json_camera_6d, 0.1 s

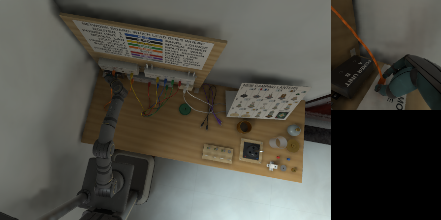R -325 -223 1216, 13 -61 78, -98 -18 2, 7, tips 14 27 104, 14 54 106, 6 37 53. Base. Camera 1356, 1 -19 -98
{"arm": {"position": [-0.325, -0.223, 1.216], "rotation": [-0.123, 0.768, 0.628, -0.984, -0.178, 0.025], "gripper": 0.007, "thumb": [0.014, 0.027, 0.104], "index": [0.014, 0.054, 0.106], "middle": [0.006, 0.037, 0.053]}, "base": [0.000, 0.000, 0.000]}

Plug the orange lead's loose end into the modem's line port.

{"arm": {"position": [-0.329, -0.210, 1.215], "rotation": [-0.122, 0.769, 0.627, -0.984, -0.177, 0.025], "gripper": 0.010, "thumb": [0.014, 0.025, 0.104], "index": [0.014, 0.055, 0.105], "middle": [0.006, 0.037, 0.053]}, "base": [0.000, 0.000, 0.000]}
